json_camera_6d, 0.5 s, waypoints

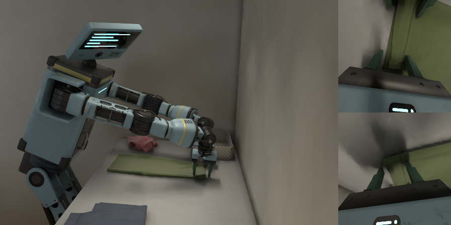R 155 287 1940, -7 87 49, -99 -11 4, 61. L 163 264 2056, -11 99 -8, -99 -10 6, 61. Base. Camera 682, 3 -98 -20
{"right": {"position": [0.155, 0.287, 1.940], "rotation": [-0.092, 0.488, -0.868, -0.993, -0.108, 0.045], "gripper": 0.061}, "left": {"position": [0.163, 0.264, 2.056], "rotation": [-0.049, -0.082, -0.995, -0.993, -0.104, 0.058], "gripper": 0.061}, "base": [0.000, 0.000, 0.000]}

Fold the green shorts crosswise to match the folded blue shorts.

{"right": {"position": [0.155, 0.295, 1.941], "rotation": [-0.092, 0.488, -0.868, -0.993, -0.107, 0.045], "gripper": 0.061}, "left": {"position": [0.164, 0.269, 2.057], "rotation": [-0.049, -0.082, -0.995, -0.993, -0.103, 0.057], "gripper": 0.061}, "base": [0.000, 0.000, 0.000]}
